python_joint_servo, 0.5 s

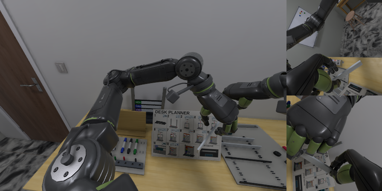R joints 94 4 -62 70 86 -75 -31, 529 123 422, 31 5 -95, -2 100 5, 0, tips 15 41 124, 24 53 125, 6 54 125, -10 43 56, -22 42 51. L joints 102 55 -73 118 108 -69 -28, 410 124 405, 34 1 -94, -2 100 1, 22, tips 15 -28 125, 24 -65 125, 7 -65 125, -10 -40 66, -21 -39 60. Torso joints 464. Base. Head 53 31. Camera 79 73 675, 51 68 -52, 80 -60 0
right.servo_j([1.639, 0.064, -1.080, 1.227, 1.505, -1.303, -0.535])
right.gripper.move(0.000)
right.move_thumb(0.015, 0.041, 0.124)
right.move_index(0.024, 0.053, 0.125)
right.move_middle(0.006, 0.054, 0.125)
right.move_ring(-0.010, 0.043, 0.056)
right.move_little(-0.022, 0.042, 0.051)
left.servo_j([1.786, 0.968, -1.274, 2.065, 1.883, -1.205, -0.494])
left.gripper.move(0.022)
left.move_thumb(0.015, -0.028, 0.125)
left.move_index(0.024, -0.065, 0.125)
left.move_middle(0.007, -0.065, 0.125)
left.move_ring(-0.010, -0.040, 0.066)
left.move_little(-0.021, -0.039, 0.060)
torso.move(0.464)
base.move(0.000, 0.000, 0.000)
head.move(0.924, 0.549)

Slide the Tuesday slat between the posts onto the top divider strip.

right.servo_j([1.639, 0.064, -1.080, 1.226, 1.506, -1.304, -0.536])
right.move_thumb(0.022, 0.087, 0.092)
right.move_index(0.016, 0.025, 0.109)
right.move_middle(0.004, 0.027, 0.106)
right.move_ring(-0.010, 0.042, 0.056)
right.move_little(-0.021, 0.041, 0.052)
left.servo_j([1.783, 0.959, -1.271, 2.059, 1.888, -1.207, -0.506])
left.gripper.move(0.023)
left.move_little(-0.021, -0.039, 0.059)
